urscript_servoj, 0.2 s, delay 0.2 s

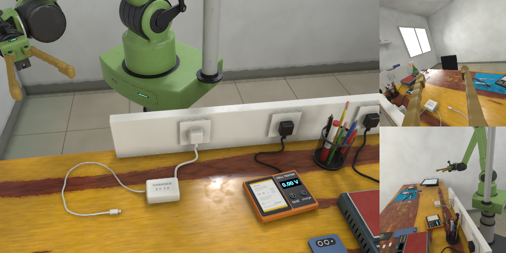R joints 11 12 151 86 89 91, 518 168 311, 21 97 -7, 98 -21 -2, 96. Torso joints 183. Camera 791 743 690, -60 -45 -66, -61 79 0
servoj([0.1909, 0.2053, 2.6350, 1.5040, 1.5476, 1.5821])
rq_move(0)
set_torso([0.183])

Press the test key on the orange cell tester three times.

servoj([0.1662, 0.1975, 2.6345, 1.4788, 1.5399, 1.5831])
rq_move(106)
